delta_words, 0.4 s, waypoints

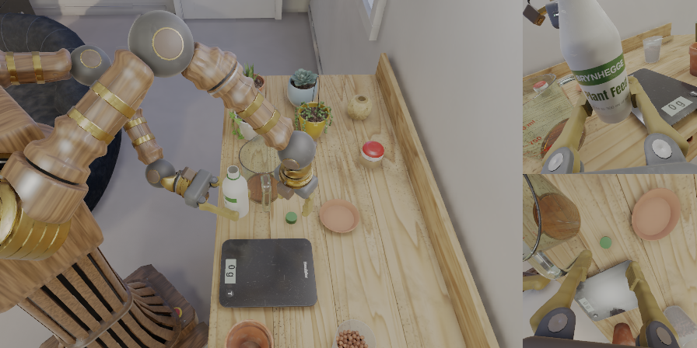R 76 731 514, 6 99 14, 75 5 -66, 56. L -57 739 510, 92 8 -38, -38 0 -93, 50. Camera 1710, 0 78 63, 100 0 0

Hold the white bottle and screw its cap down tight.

R right 2 down 56 away 22 tipnear 8 cw 5 tipleft 4 L right 1 down 1 tipaway 0 close 4
